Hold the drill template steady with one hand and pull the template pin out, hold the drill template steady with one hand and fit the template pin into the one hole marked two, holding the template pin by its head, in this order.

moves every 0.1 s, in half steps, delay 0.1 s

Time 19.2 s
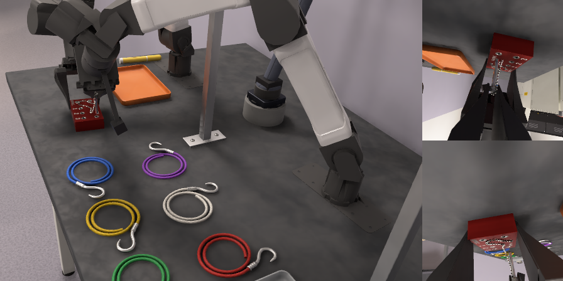C533 R441625465519582446590507544060 L452606455465560572409495460011

L472520506
L460526509495496492500
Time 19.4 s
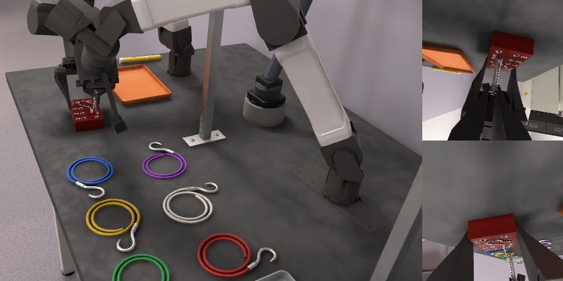C533 R442625465519582446590507544060 L450604456465559572409494460011

L462536509
L471534508
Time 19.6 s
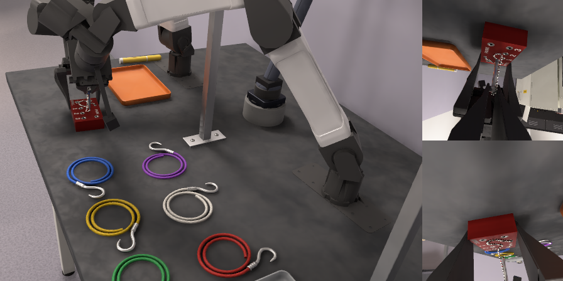C533 R441625465519582446590507544060 L447606456464560572409494460011

L479524509497496490500
L486514510
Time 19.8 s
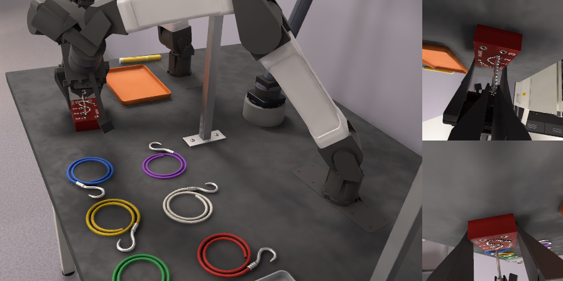C533 R441625465519582446590507544060 L444607457465561571409495459011

hold
L493512506
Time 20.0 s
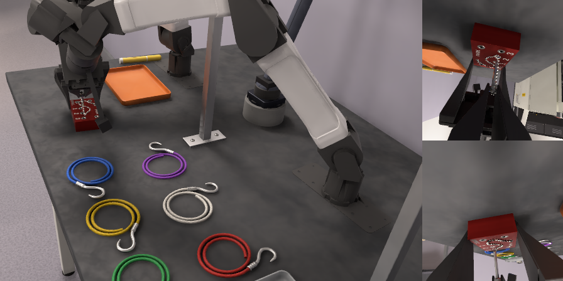C533 R441625465519582446590507544060 L444607457465561571409495459011

hold
hold
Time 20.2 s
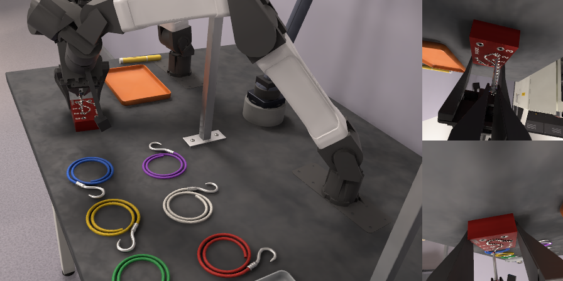C533 R441625465519582446590507544060 L443606457465561571409495459011

L495520513503504497500
L493520519509508499500
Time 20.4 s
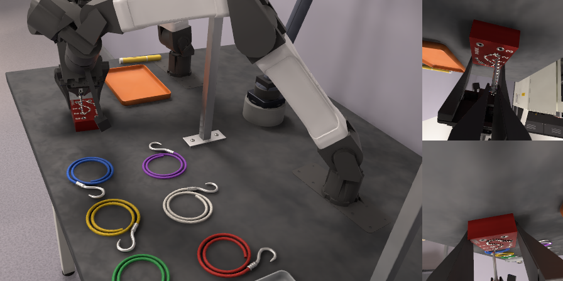C533 R441625465519582446590507544060 L444607457465561571409496459011

L494510515508508501500
L497498507506504502500
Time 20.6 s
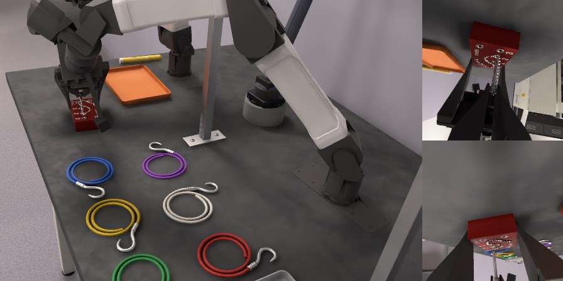C533 R441625465519582446590507544060 L444608458466561572409497459011

L496488505
L494488504502502505500
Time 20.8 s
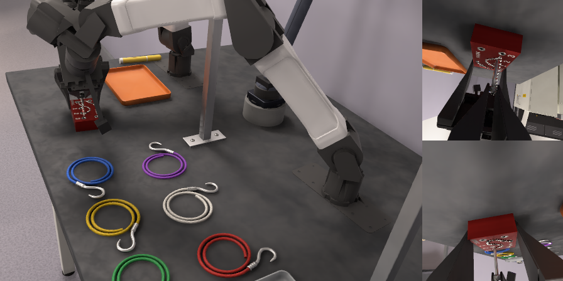C533 R441625465519582446590507544060 L444608458466560572409497460011

hold
hold
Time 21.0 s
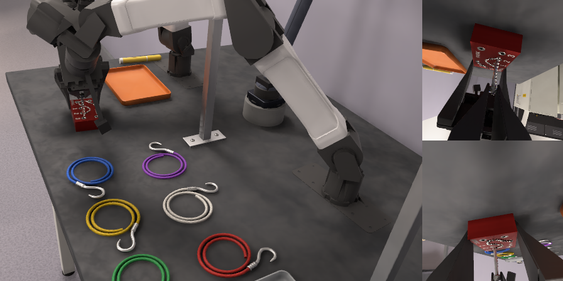C533 R441625465519582446590507544060 L444608458466560572409497460011

L496486509502514511500
L498484512504522519500
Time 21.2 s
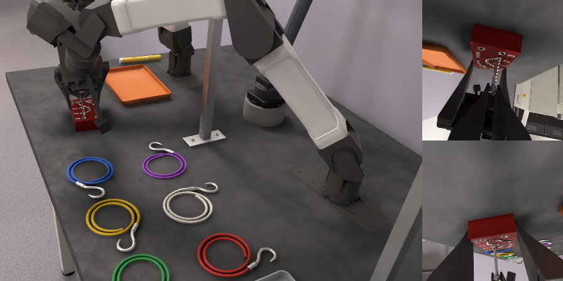C533 R441625465519582446590507544060 L444608458466560572409497460011

L497486507503518516500
L497490503501510509500
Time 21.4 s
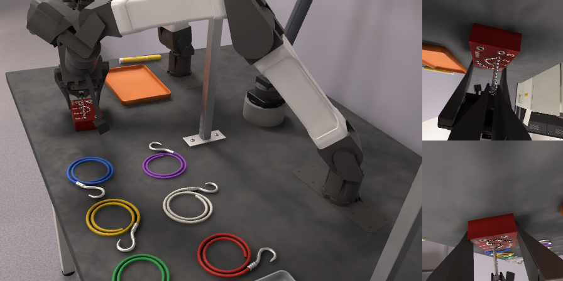C533 R441625465519582446590507544060 L443608458467559573407494463011

L497494501500504504500
hold
